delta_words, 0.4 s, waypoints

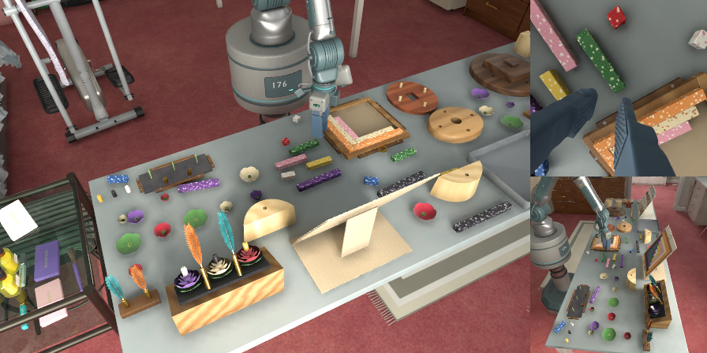R 135 789 943, 1 100 0, 40 0 92, 27. Base. Camera 860, -3 73 69, 100 5 0

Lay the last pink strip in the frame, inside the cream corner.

R left 65 down 3 near 44 tipnear 1 ccw 28 B500500500
